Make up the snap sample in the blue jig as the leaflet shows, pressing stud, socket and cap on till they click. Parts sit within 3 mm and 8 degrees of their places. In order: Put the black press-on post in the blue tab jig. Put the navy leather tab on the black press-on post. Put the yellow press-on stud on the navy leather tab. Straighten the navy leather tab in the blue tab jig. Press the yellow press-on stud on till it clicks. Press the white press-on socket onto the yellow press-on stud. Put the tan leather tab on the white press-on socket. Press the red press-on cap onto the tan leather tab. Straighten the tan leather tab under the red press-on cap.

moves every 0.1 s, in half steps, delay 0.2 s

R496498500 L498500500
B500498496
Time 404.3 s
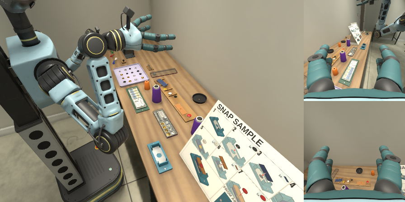C541 R503552395583507556553522418112t519434631i519566631m481566631r481434631e459621343 L435605485564507424423501436111t519566631i519434631m481434631r481566631e347649501

B501491486
L498498498 B502482472
R504502492 B502473458
B502466446
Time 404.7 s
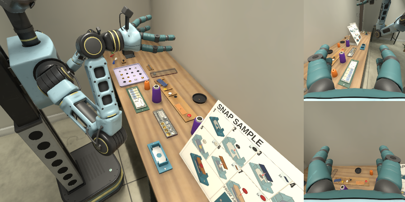C541 R503552393584507554552522417112t519434631i519566631m481566631r481434631e459621340 L437605483563507422422501437111t519566631i519434631m481434631r481566631e349649500

B502461438
B502457431
B501454428
B501454427
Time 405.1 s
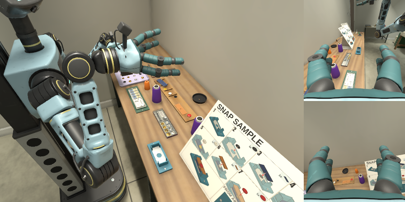C541 R507552354592507538536522409112t519434631i519566631m481566631r481434631e454621315 L458605455548507412412501452111t519566631i519434631m481434631r481566631e371649490

B502456429
B502459434
B502464442
B502470453
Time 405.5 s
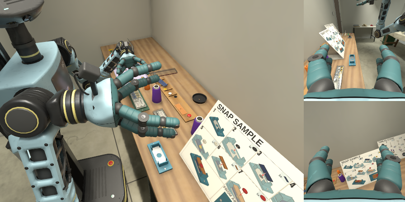C541 R501552307598507517515523404112t519434631i519566631m481566631r481434631e441621281 L476605416527507404404501473111t519566631i519434631m481434631r481566631e398649470

B502478465
B501487478
hold
hold
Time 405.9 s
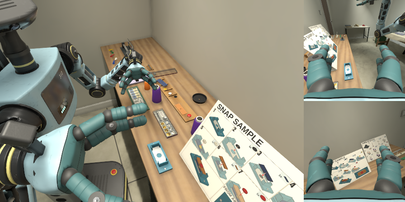C541 R493552280600507504503523403112t519434631i519566631m481566631r481434631e429621260 L482605391514507401401501486111t519566631i519434631m481434631r481566631e414649454

hold
hold
hold
hold
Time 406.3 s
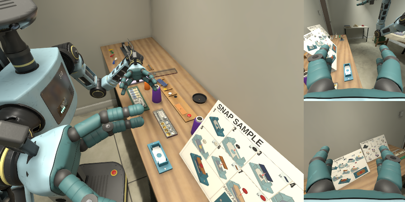C541 R492552281600507504502522402112t519434631i519566631m481566631r481434631e427621259 L482605392514507401401501486111t519566631i519434631m481434631r481566631e415649452

hold
hold
hold
hold
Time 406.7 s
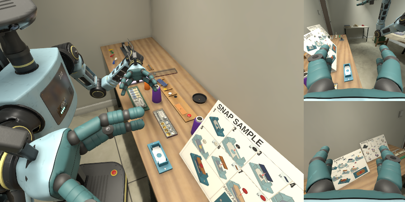C541 R492552280600507504502522403112t519434631i519566631m481566631r481434631e427621259 L482605391514507401401501486111t519566631i519434631m481434631r481566631e415649452

hold
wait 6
L518500510506500501500t500493500i500507500m500507500r500493500
L544504519512498504500t500488500i500512500m500512500r500488500
L576508532523496509500t500488500i500512500m500512500r500488500
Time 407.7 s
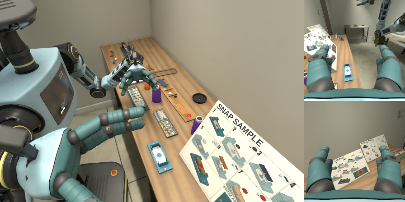C541 R492552280600507504502522403112t519434631i519566631m481566631r481434631e427621259 L482605391514507401401501486111t519566631i519434631m481434631r481566631e415649452

L597512542529494512500t500489500i500511500m500511500r500489500
L608516549533494514500t500489500i500511500m500511500r500489500
L613520555536492515500t500489495i500511497m500511497r500489497e590430527
L610528562538490514500t500489489i500511492m500511492r500489492e582428523
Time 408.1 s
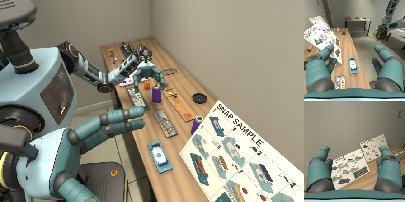C541 R492552280600507503502522403112t519434631i519566631m481566631r481434631e427621259 L495607396514521403401497485087t519551631i519447631m481447631r481553631e426644456

L603536566542488513500t500484483i500513486m500513486r500487486e571428521
L595546572543486515500t500486484i500516483m500516483r500484483
L585556576545486514500t500488489i500513486m500513486r500487486
L574566580545486514500t500491493i500510489m500510489r500490489
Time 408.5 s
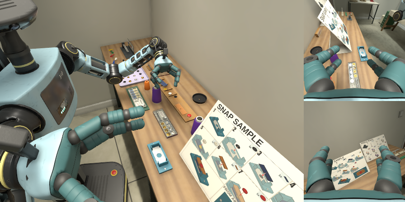C541 R492552280600507503502522403112t519434631i519566631m481566631r481434631e427621259 L514613406515543411402493480055t519534619i519462623m481462623r481538623e440632461

L563574581544486512500t500493497i500509494m500509494r500491494
L550582584544484512500t500498498
L539590585543484510500t500498499i500503498m500503498r500497498
L526596583542484509500i500501499m500501499r500499499
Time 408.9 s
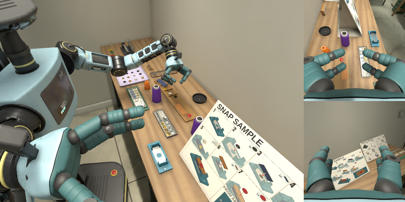C541 R492552280600507503502522403112t519434631i519566631m481566631r481434631e427621259 L527625420517565425405491471031t519523610i519475610m481475610r481525610e447621464

L516600583542484509500t500497499i500504498m500504498r500496498
L506604582539484508500t500499500i500501500m500501500r500499500e489506509
L500606581538484506500t500497499i500505498m500505498r500495498
L496604574532486505500t500500501i500500501m500500501r500500501
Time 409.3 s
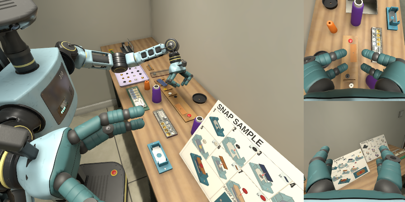C541 R492552280600507504502522403112t519434631i519566631m481566631r481434631e427621259 L532642434518581444408493460026t519521609i519479609m481479609r481521609e448618466

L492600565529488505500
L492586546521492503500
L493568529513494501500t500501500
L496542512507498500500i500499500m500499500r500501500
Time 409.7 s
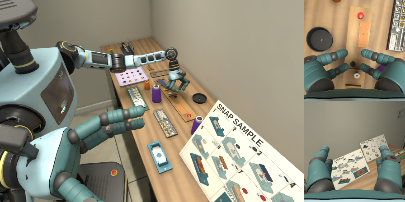C541 R492552280600507504502522403112t519434631i519566631m481566631r481434631e427621259 L532660447519590462412498452024t519520609i519480609m481480609r481520609e446620468

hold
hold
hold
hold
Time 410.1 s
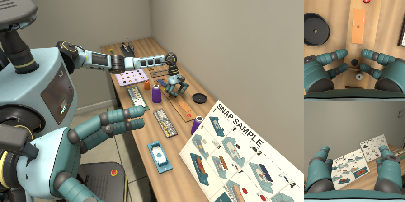C541 R492552280600507504502522403112t519434631i519566631m481566631r481434631e427621259 L531667449519592466413500451026t519521609i519479609m481479609r481521609e444621468

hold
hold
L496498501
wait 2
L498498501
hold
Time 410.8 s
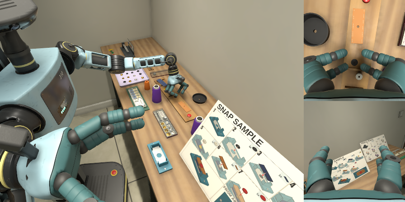C541 R492552280600507504502522403112t519434631i519566631m481566631r481434631e427621259 L531667449519592466413500451026t519521609i519479609m481479609r481521609e444621468

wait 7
L497512499t500498499i500503498m500503498r500497498
L497526499500498500500t500491494i500514491m500514491r500486491
L497534499t500496498i500506497m500506497r500494497
L497530499t500490493i500515490m500515490r500485490
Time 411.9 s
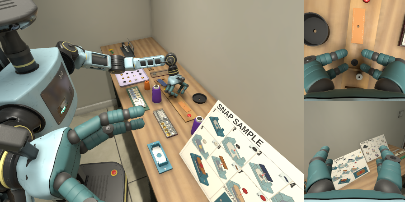C541 R492552280600507504502522403112t519434631i519566631m481566631r481434631e427621259 L531668449519592466413500451024t519520609i519480608m481480608r481520608e444621468

L496520501t500499500i500501502m500501502r500499502
Lt500502502i500495505m500495505r500505505
Lt500504503
hold
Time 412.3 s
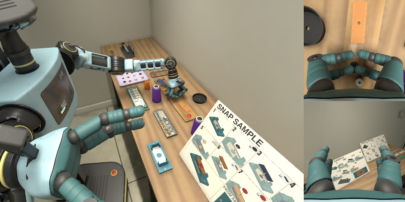C541 R492552280600507504502522403112t519434631i519566631m481566631r481434631e427621259 L531673449519592466413500451006t519514606i519491603m481491603r481509603e444623467

Lm500495503
hold
Lr500502501
Lt500495500i500505500m500504501r500496501
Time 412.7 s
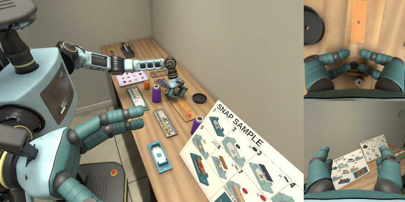C541 R492552280600507504502522403112t519434631i519566631m481566631r481434631e427621259 L531672449519592466413500450017t519517609i519484609m481484608r481516608e444623467

hold
Lt500495500
Lt500495500i500505500m500505500r500495500
Lt500495500i500505500m500505500r500495500
Lt500495500m500500501r500500501
